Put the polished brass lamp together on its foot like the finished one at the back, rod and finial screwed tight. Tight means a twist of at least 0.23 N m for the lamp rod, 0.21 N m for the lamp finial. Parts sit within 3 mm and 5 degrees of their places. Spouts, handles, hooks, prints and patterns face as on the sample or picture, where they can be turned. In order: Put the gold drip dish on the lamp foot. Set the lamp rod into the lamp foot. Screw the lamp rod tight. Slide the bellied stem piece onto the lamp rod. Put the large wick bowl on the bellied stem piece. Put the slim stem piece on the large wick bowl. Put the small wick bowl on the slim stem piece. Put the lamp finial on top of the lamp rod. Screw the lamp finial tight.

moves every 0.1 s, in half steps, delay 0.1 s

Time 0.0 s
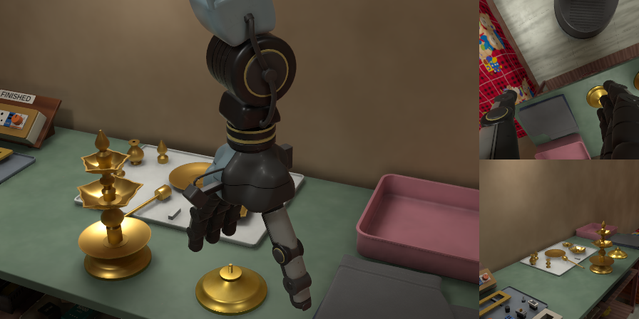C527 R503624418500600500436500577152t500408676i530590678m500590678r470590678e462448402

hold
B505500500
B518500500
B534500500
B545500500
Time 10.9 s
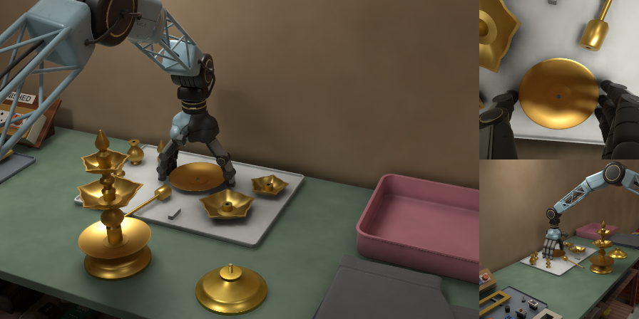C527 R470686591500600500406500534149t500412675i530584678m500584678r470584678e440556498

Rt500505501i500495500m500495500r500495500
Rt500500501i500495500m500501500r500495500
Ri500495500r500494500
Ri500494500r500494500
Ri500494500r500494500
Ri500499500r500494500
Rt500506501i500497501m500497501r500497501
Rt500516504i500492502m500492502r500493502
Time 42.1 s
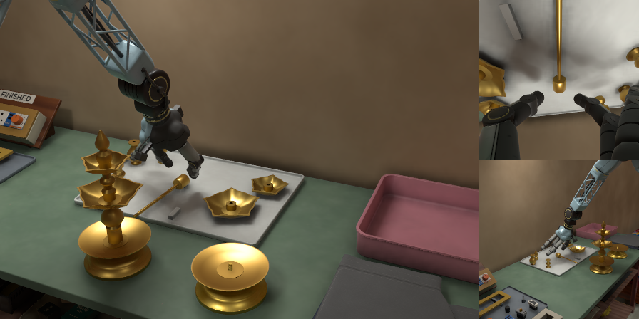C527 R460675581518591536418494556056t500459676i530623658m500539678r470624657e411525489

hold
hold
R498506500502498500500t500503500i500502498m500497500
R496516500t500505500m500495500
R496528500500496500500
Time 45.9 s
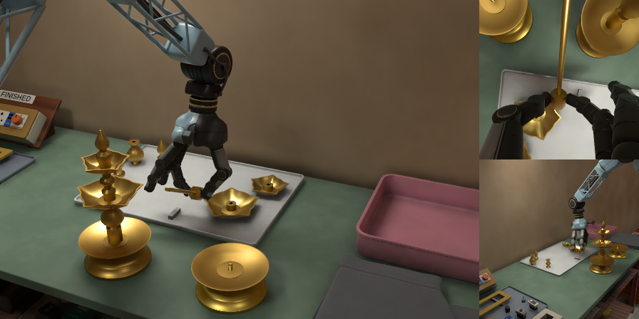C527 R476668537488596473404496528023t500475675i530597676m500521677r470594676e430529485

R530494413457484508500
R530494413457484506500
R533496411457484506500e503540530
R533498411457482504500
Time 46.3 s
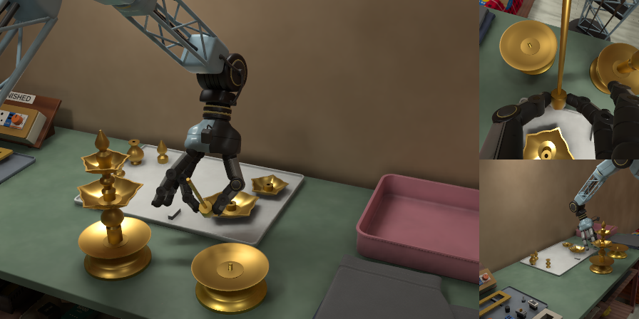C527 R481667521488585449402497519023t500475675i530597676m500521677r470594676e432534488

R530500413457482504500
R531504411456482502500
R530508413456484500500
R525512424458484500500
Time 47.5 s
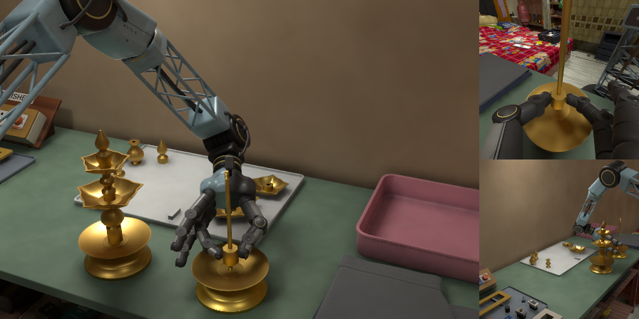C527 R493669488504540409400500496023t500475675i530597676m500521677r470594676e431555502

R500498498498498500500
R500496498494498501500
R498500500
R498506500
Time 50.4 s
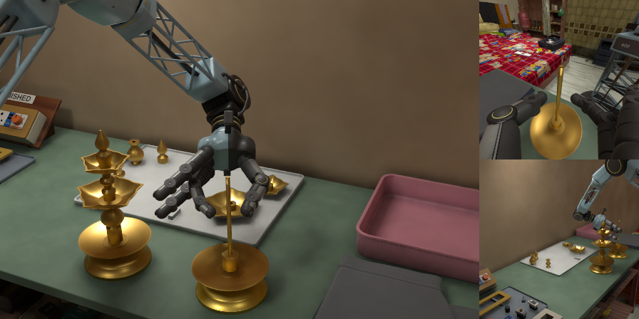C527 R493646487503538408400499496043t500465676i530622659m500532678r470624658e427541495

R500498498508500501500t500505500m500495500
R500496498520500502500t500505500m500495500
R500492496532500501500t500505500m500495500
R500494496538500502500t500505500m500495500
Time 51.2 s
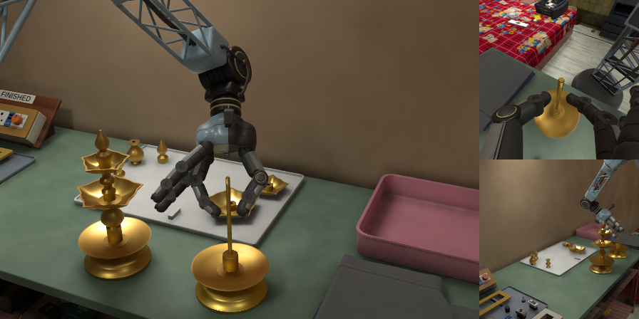C527 R493645487503569427400499495024t500474675i530623658m500521677r470623658e427523481

R500494496544500502500t500508498i500497503m500490497r500497503
R501494494544500502500t500499501i500499500m500501501r500501499
R503494492544500502500t500499501i500501499m500505502r500501499
R501494494542500502500i500503497m500507502
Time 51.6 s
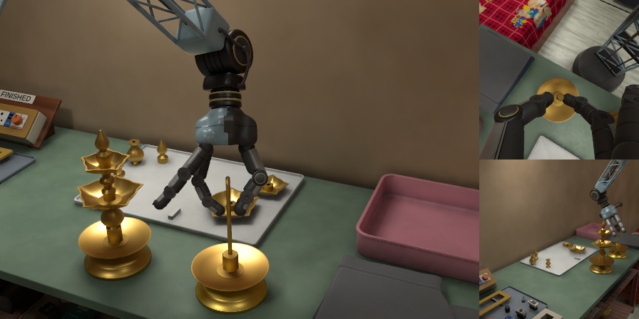C527 R493645486502587451400499495018t500477675i530620661m500518677r470623658e426509466

R501494494542500502500
R501496492542500502500i500505496
R501498492542500502500i500503497
R501498492538500502500
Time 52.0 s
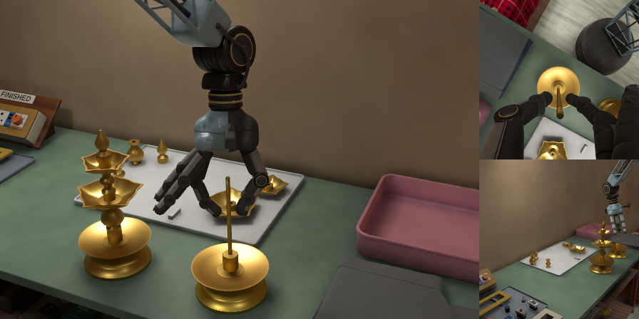C527 R493644485501598478400500495024t500475676i530621661m500523678r470624657e426500450

R501498494532500501500i500505496
R500498496524500500500i500505496
R500500496514500499500
R500500500506500501500i500503497
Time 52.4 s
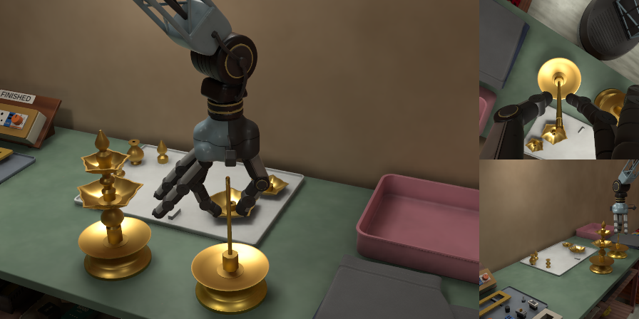C527 R493644485501600499400500495024t500475676i530623658m500523678r470624657e426494437

hold
hold
hold
R500500498500502500500t500501500m500499500
Rt500504500m500496500
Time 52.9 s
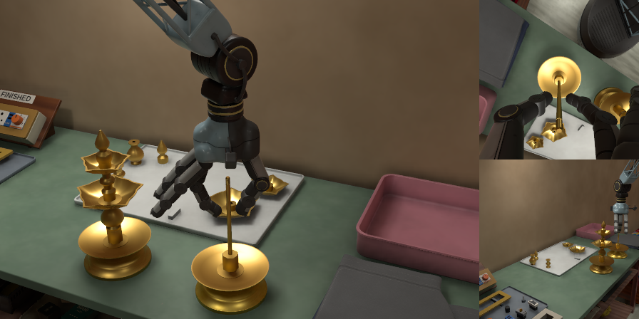C527 R493644485500600499400500495024t500475676i530625657m500523678r470624657e427494436

R498502498500504500500
R498502500500504500500t500504500m500496500
R498500500500504500500t500504500m500496500
R500500498500504500500t500504500m500496500
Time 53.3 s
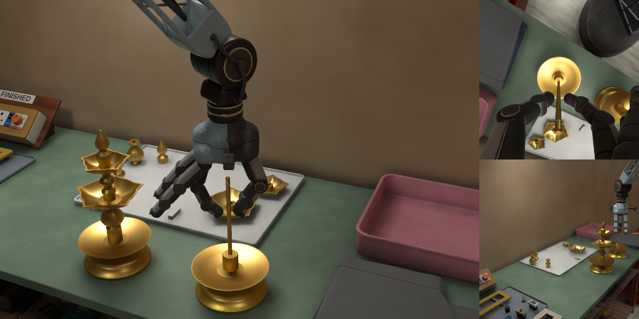C527 R493644485500600499400500498015t500480675i530625657m500518678r470624657e427494436

R498500498500504500500t500504500m500496500
R498500498500508502500t500504500m500495500
R500500500500524500500t500504500m500495500
R500500500500544500500t500499500m500495500e489502515
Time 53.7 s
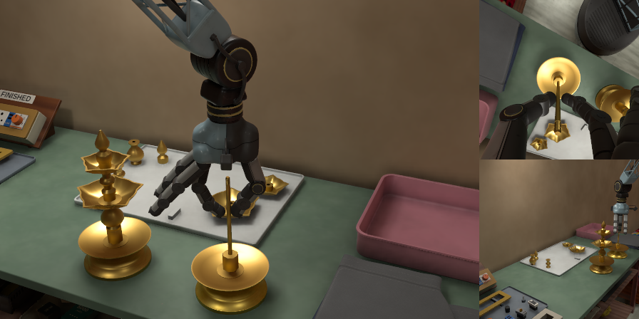C527 R493644484499600499400499503007t500483676i530625657m500514678r470624657e426494436

R498500502500570500500t500501500m500499500
R500500502500588500500t500507497i500497503m500490495r500498502
R500502502500598500500t500515494i500493506m500481490r500495505
R500500500500598500500t500520491i500493506m500474486r500493506e479506528
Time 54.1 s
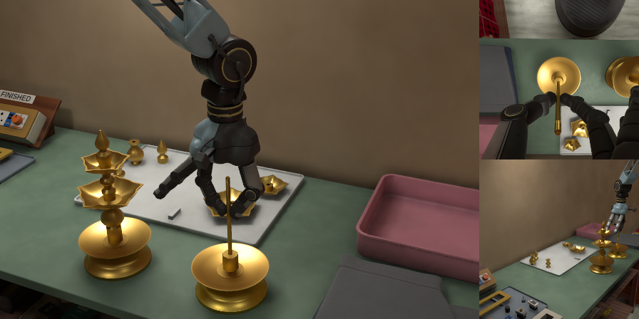C527 R493645485500600500415500552004t500484676i530624658m500511677r470624658e424494440

R500500500498598500500t500518492i500492506r500492506
R500500500498600500500t500518492i500492506r500492506
R502500500500600500500i500492506r500492506
R502500500500600500500i500492505r500492505
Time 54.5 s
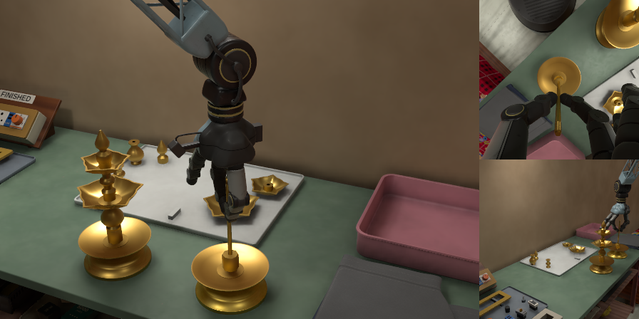C527 R493645485500600499470500595002t500485675i530614666m500510677r470614665e420496446

R500500500500598500500i500492505r500492505e477508534
R500500500498598500500i500492505r500492505
R500500500498600500500i500492505r500492505
R502500498498600500500r500492504
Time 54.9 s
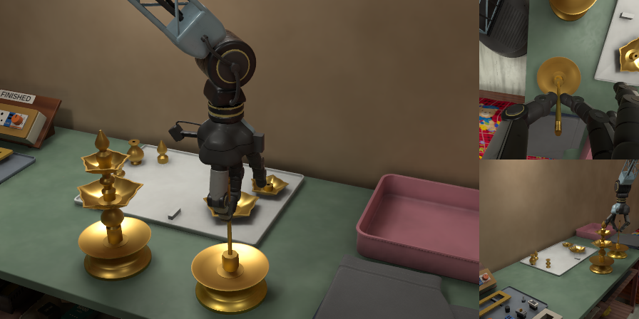C527 R493645485499600500539501592002t500485675i530604672m500510677r470604672e415497452

R502500498500602500500e474514536
R500500498500604500500
R500500498498604500500r500496501
R500500498498604500500e470520543
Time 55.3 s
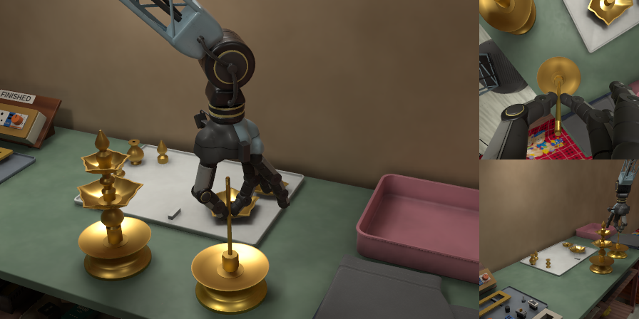C527 R493645485499600500591501542002t500486675i530600675m500510677r470597675e410500459

R500500498498604500500
R500500498500604500500e469526547
R500500498500602500500
R500500498500602500500
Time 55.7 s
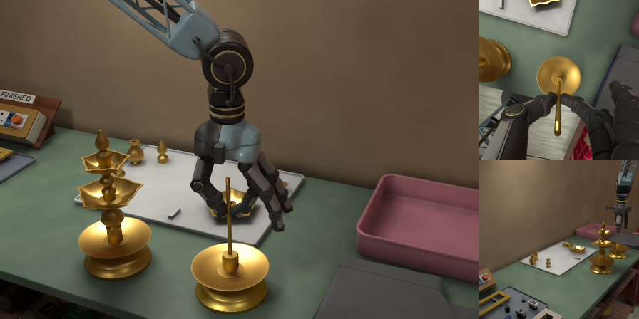C527 R493645484499600500595501470002t500485675i530600675m500510677r470594676e404505468

R500500498498604500500e467536551
R498500498498604500500
R498500498498602500500e467544553
R498500498500602500500
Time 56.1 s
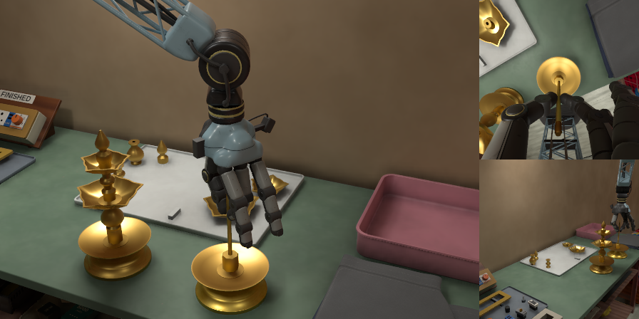C527 R493645484500600499551500414002t500486675i530600675m500510677r470594676e398511478

R498500498500600500500
R498502498500600500500e475548550
R498502500500598500500
R498502500498598500500
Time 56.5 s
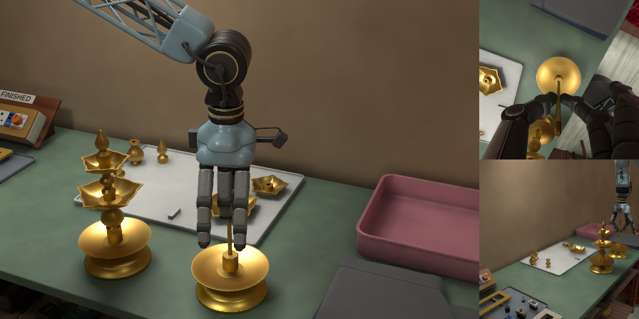C527 R493645484500600500481500402002t500485675i530600675m500510677r470594676e392520487

R498502500500596500500e480554544
R498502500500594500500
R498502500500594500500
R500502500500594502500e486552537
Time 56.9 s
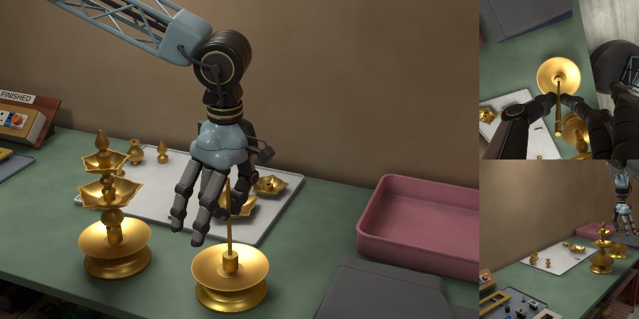C527 R493645484500600500418500442002t500485675i530600675m500510677r470594676e386533498

R500502500500594502500
R500502500500592500500e489554533
R500502500500568500500
R498502500500534500500
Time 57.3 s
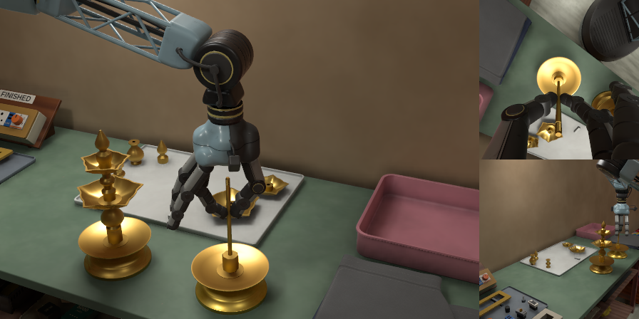C527 R493645484500600500400500500002t500485675i530600675m500510677r470594676e384543505

hold
hold
Rt500517492m500476488
Rt500508497m500488495
Rt500499500m500499500
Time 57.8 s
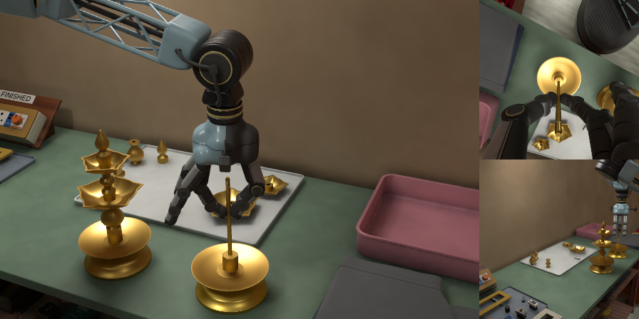C527 R493645484500600500400500504002t500485675i530600675m500510677r470594676e383544505

R500502500500496500500m500501500
R500502500500492500500
R500502500500476500500t500500499m500501500
R500500500500456500500t500499500i500503498m500502500r500504498
R500500498500432500500t500494500i500506497m500506500r500507497e508466481
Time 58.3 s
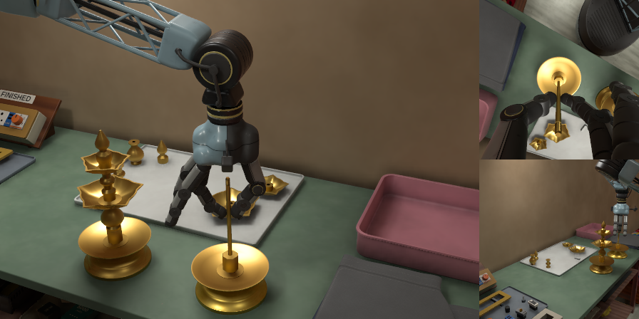C527 R493645484500600500400500493006t500483675i530600675m500513677r470594676e384541503

R500500498500416500500t500493500i500514491m500507500r500515492
R500500500500408500500i500514491r500521488
R500498498500406500500t500498500i500512491r500519488e516450463
R502498498500406500500i500511491m500501501r500514490
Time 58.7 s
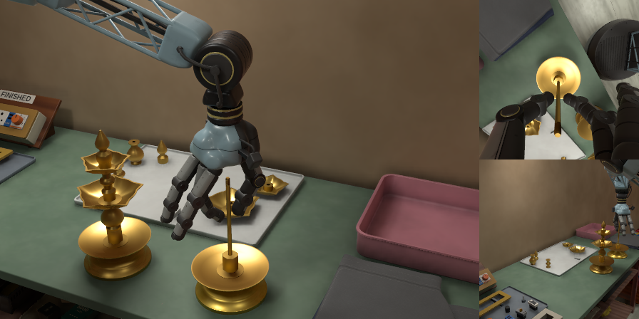C527 R493645484500600500417499445018t500477675i530612668m500519677r470609668e386534499

R502500500500406500500i500509493r500508494
R502498500500404500500e520452460
R500498498500402500500i500503497r500502498
R500498498500402500500
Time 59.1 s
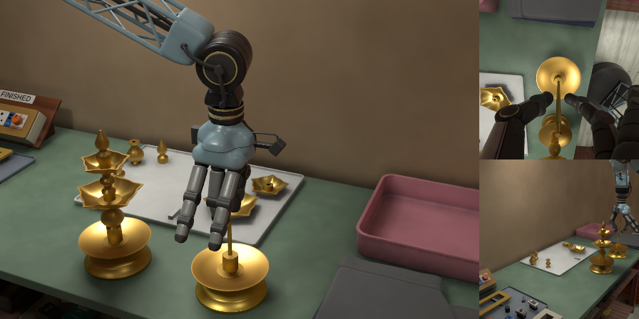C527 R493645484499600499478499402020t500477675i530623658m500520678r470623659e391521489

R500500500502402500500i500501499r500503497e524454454
R502500500502400500500
R502500500500400500500
R502498500500398500500
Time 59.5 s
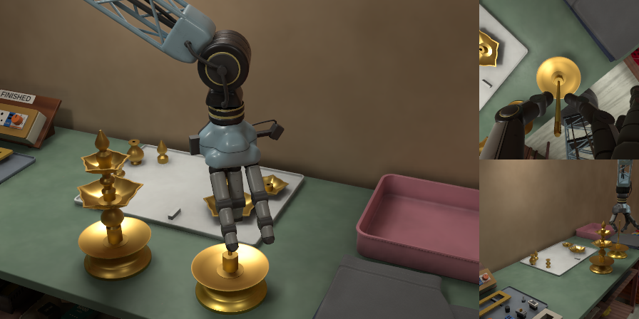C527 R493645484499600500539500408020t500477675i530625657m500520678r470622660e396514481

R500498500500396500500e529464451
R500498502502396500500
R500498500502396500500
R500498500502396500500e528474455
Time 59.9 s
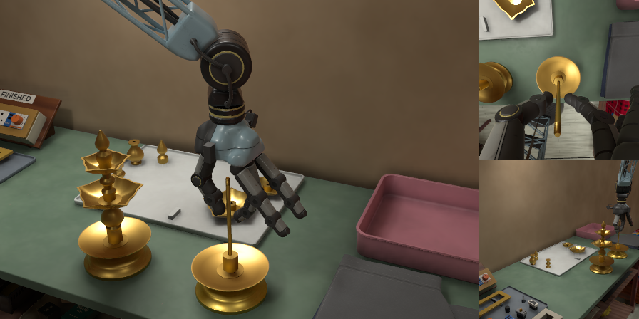C527 R493645484499600499591500458019t500477675i530625657m500520678r470622659e402507471

R500500500500396500500
R500500502500396500500
R500500500500396500500
R500498500502396500500
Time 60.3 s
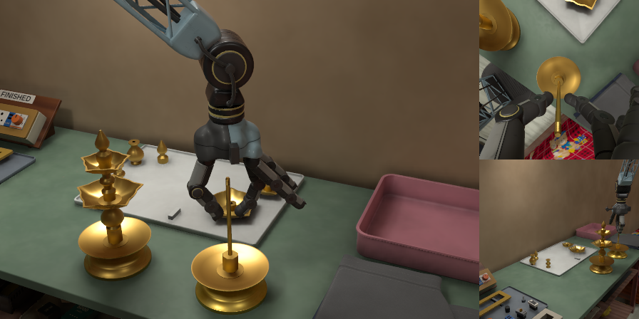C527 R493645485500600499592501540019t500477675i530625657m500520678r470622659e410500459

R498500500502396500500e526486464
R500500500500398500500
R498500500500400500500
R498498500500402500500
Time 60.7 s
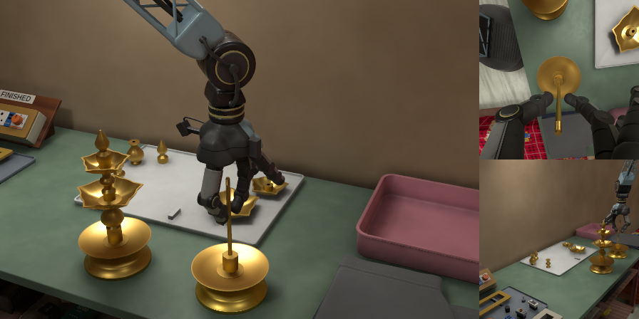C527 R493645485500600500549500587019t500477675i530625657m500520678r470622659e414498454

R498498498500402500500
R500500500500400500500
R500500502502400502500e520494476
R500500500502402502500
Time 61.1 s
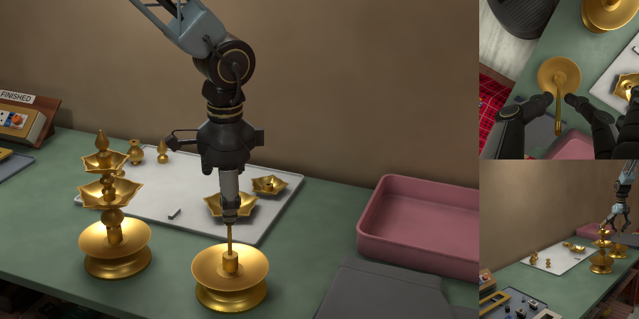C527 R493645485500600499480501598019t500477675i530625657m500520678r470622659e419496447

R498500500500402500500
R498500498500416500500
R500498498500452500500
R500500500502484500500
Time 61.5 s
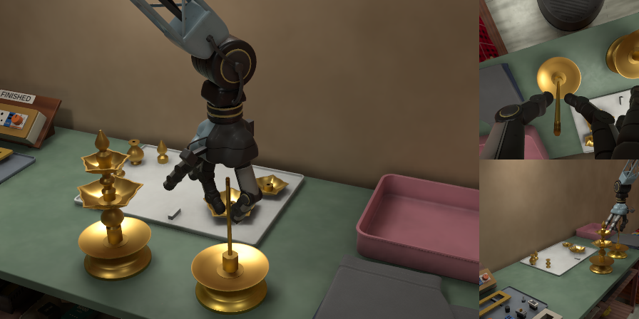C527 R493645485500600499423500564019t500477675i530625657m500520678r470622659e423495442

hold
R500500500
Rt500502501m500496500r500503497
R500498500500504500500t500504501m500494500
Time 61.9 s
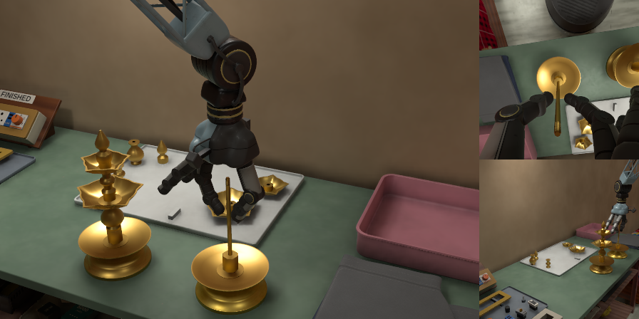C527 R493645485500600500418500558019t500477675i530625657m500520678r470622659e423495441

Rt500504500
R500498500500506500500t500506500m500494500r500503497
R502500500500506500500t500506500m500494500
R502498500500506500500t500505500m500494500
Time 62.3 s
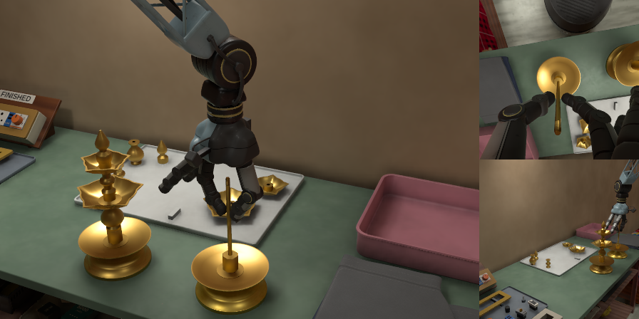C527 R493645485500600500420500561008t500482676i530625657m500513679r470621660e423495441

R500500502498512500500t500502499m500496498
R500500502498530500500t500508496i500496504m500486493r500501499
R500500502500552500500t500515493i500493506m500476487r500498502
R500498500500576500500t500519491i500493506m500472485r500494505e482504522
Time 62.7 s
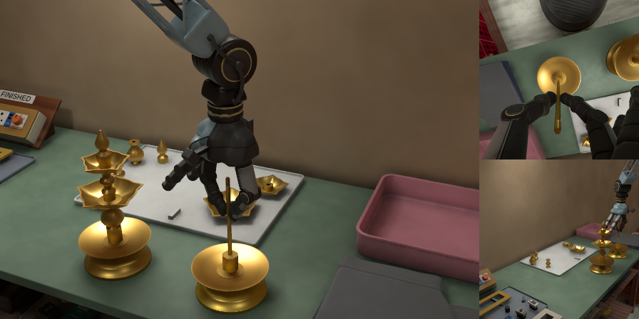C527 R493645485500600499427500569004t500484676i530624657m500511678r470620661e422495442

R500498500500592500500i500492506r500493506
R500498502500598500500i500492506r500492506
R502498500500600500500i500492506r500494504
R502498500498600500500i500492505r500495504e475508534
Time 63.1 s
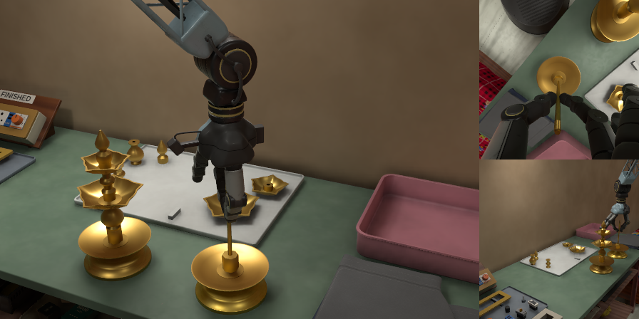C527 R493645485499600500479500598002t500485676i530614665m500509678r470613667e419496447

R500498500498600500500i500492505r500495503
R500498500500600498500i500493504r500495503
R500498498500602500500i500493504e472512536
R500498500500604500500i500494503r500496502
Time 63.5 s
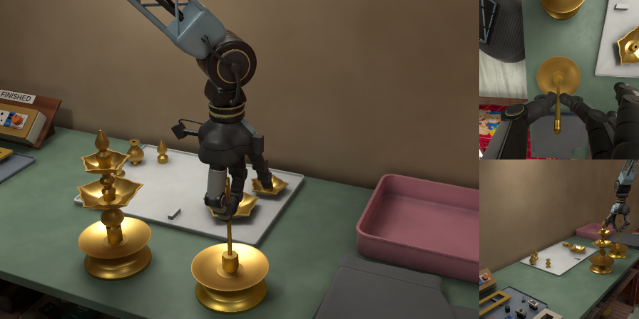C527 R493645485500600500556500583002t500485676i530604672m500510678r470606671e413499455

R502500500498604500500
R500498498498604500500i500496502r500496502
R500498498500604500500i500496502r500496502e470522543
R500500498500604500500
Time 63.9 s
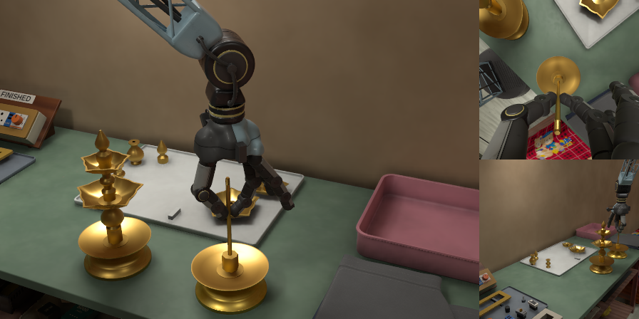C527 R493645485500600499595501532002t500485676i530599675m500510678r470602673e409501461

R500498500500604500500
R500500500498604500500i500498500r500497501
R500500498498604500500e467534553
R500500498500604500500
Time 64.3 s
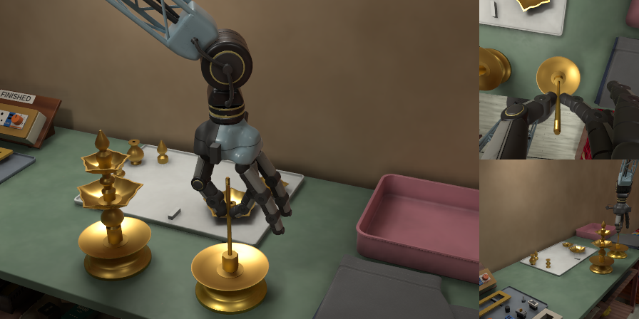C527 R493645484500600500591500459002t500485676i530595676m500510678r470598675e402506470

R500500500500604500500r500497501e467540553
R500500498500604500500
R500500500498602500500
R500500500500600500500e471548551
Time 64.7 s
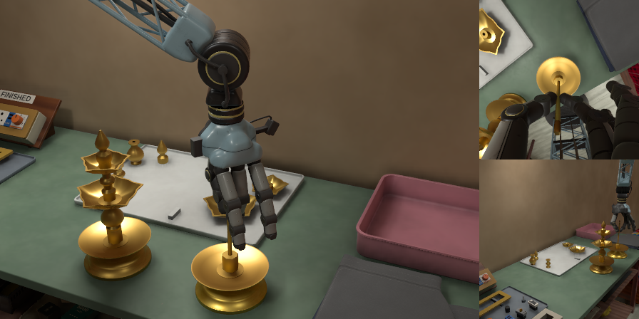C527 R493645484500600500539500408002t500485675i530595676m500510678r470595676e395514481

R500500500500598500500
R500500500500598500500
R500500500500598500500e478552544
R500500500500598500500
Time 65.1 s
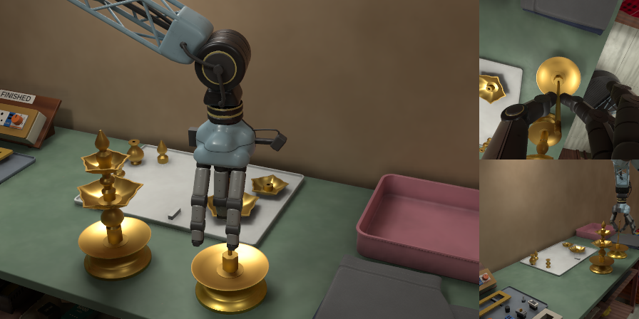C527 R493645484500600500462500408002t500485675i530595676m500510678r470594676e388526493

R500500500500596500500
R502500500500594500500e486552539
R502500500500594500500
R502500500500594500500
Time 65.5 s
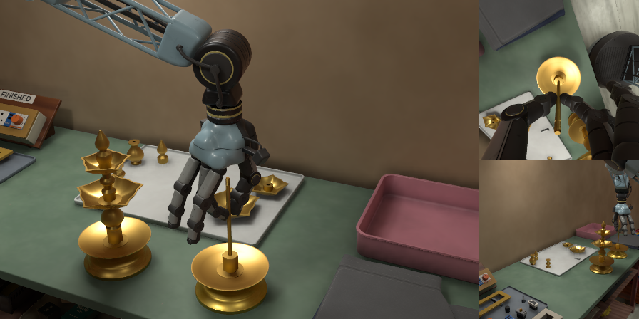C527 R493645485500600500412500452002t500485675i530595676m500510678r470594676e385537501

R502500498500590500500e491550531
R502502498500564500500
R500500498500530500500
R500500498
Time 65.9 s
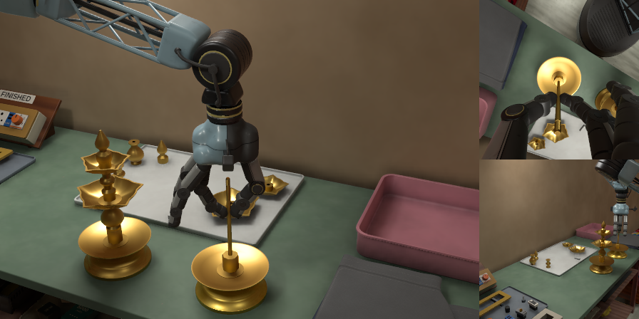C527 R493645485500600499400500502002t500485675i530595676m500510678r470594676e383544505

hold
Rt500517493m500476488
Rt500508497m500489495
Rt500499500m500499500
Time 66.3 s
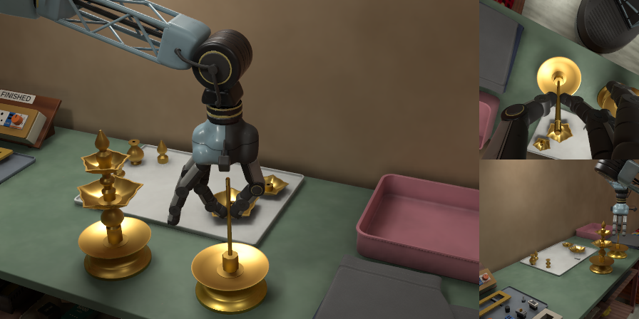C527 R493645485500600500400500505003t500485676i530595676m500511678r470594676e383544505

R500500498500498500500m500501500
Rt500499500
R500502498500484500500t500499500
R500502498500462500500t500498500i500502499m500501500r500502499
R500500498500438500500t500494500i500507497m500507500r500507497e508470481
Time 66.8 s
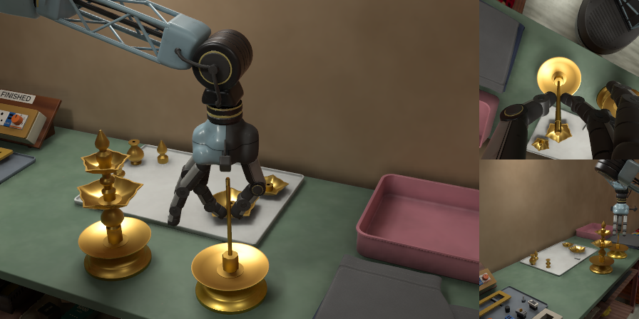C527 R493645485500600500400500501006t500483676i530595676m500512678r470594676e383543505

R502498498500420500500t500492500i500518490m500510500r500518490
R500498500500408500500t500495500i500520488m500507500r500520488
R500498500500404500500t500499500i500519487m500503500r500518488e515450465
R500500498500404500500i500513491r500513491
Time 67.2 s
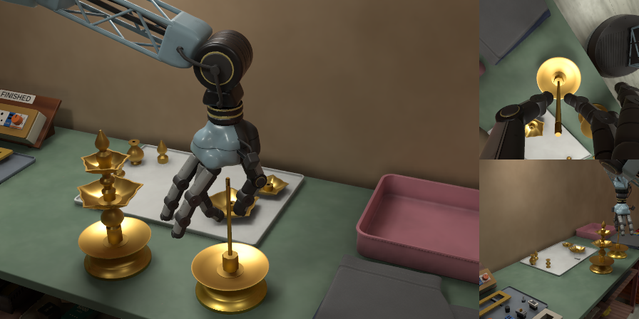C527 R493645484500600500413500450020t500476676i530610668m500520678r470610668e386535499

R502500498500406500500i500508494r500509493
R502498498500406500500t500501500i500504497e518452462
R502498500500404500500i500501499
R500500502500402500500i500502498
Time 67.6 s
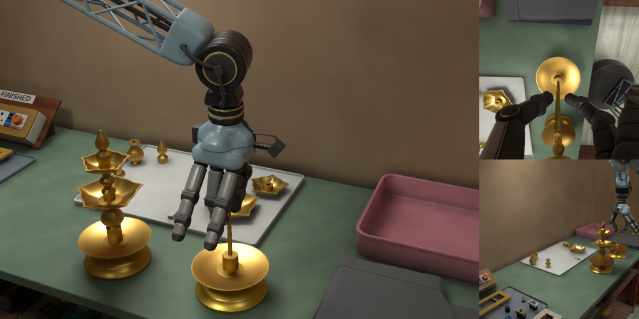C527 R493645484500600500473499404020t500477676i530623659m500521678r470623658e391523490

R500498500500402500500r500501499e523452452
R500498498500402500500
R502500500502400500500i500503497e527458452
R502500500502398500500
